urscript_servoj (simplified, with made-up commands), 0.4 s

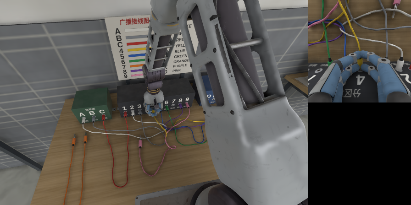R joints -11 41 116 0 23 -80, 724 97 57, 0 0 -100, -3 100 0, 0, tips 18 -2 146, 18 7 146, -18 10 145, -18 -8 145. Torso joints 486. Base. Head -10 47. Camera 251 176 637, 67 -12 -73, -17 -99 0
servoj([-0.1979, 0.7181, 2.0232, 0.0008, 0.4030, -1.4030])
rq_move(255)
set_thumb([0.018, -0.002, 0.146])
set_index([0.018, 0.007, 0.146])
set_middle([-0.018, 0.010, 0.145])
set_ring([-0.018, -0.008, 0.145])
set_torso([0.486])
set_base([0.000, 0.000, 0.0000])
set_head([-0.1713, 0.8162])

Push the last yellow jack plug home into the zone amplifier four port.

servoj([-0.1980, 0.7181, 2.0236, 0.0013, 0.4022, -1.4045])
rq_move(215)
set_thumb([0.018, -0.018, 0.146])
set_index([0.018, 0.018, 0.147])
set_middle([-0.018, 0.020, 0.147])
set_ring([-0.018, -0.020, 0.147])
set_base([0.000, 0.000, 0.0003])
